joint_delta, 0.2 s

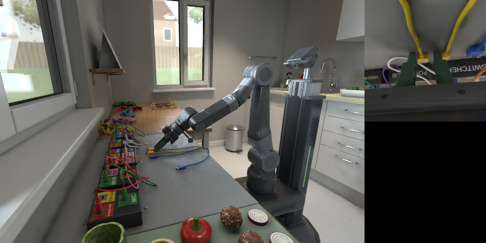R joints 1 17 100 -22 17 -153, 607 -94 767, 73 -12 -67, 17 99 1, 24. Torso joints 96. Base. Camera 712 714 1103, -27 -93 -25, -96 28 -2

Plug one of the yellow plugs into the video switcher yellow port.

R506499497518501478500 B500500500
